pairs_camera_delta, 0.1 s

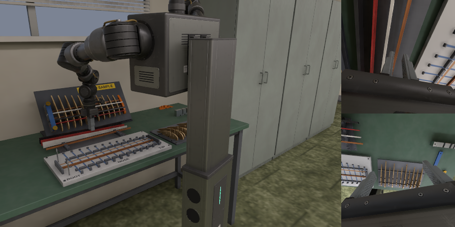R -86 -236 1594, -1 96 30, 51 -25 82, 110. L -433 78 1381, 0 96 29, 64 23 -73, 20. Base. Camera 1383, 0 -96 -29

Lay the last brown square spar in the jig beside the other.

R: position x=+0 y=+0 z=+0 | L: position x=+1 y=+10 z=+5
